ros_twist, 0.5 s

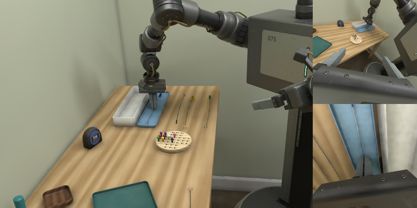R 402 -457 19, 0 0 -100, 70 -72 0, 2. L 456 200 290, -6 -88 -47, -100 5 4, 110. Camera 1101 671 650, -48 -77 -42, -82 56 -8

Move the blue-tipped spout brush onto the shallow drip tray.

right_twist: {linear: {x: 0.000, y: 0.000, z: -0.001}, angular: {x: 0.00, y: 0.00, z: 0.00}}
right_gripper: {position: 0.005}
left_twist: {linear: {x: 0.000, y: 0.000, z: 0.000}, angular: {x: 0.00, y: 0.00, z: 0.00}}
left_gripper: {position: 0.110}
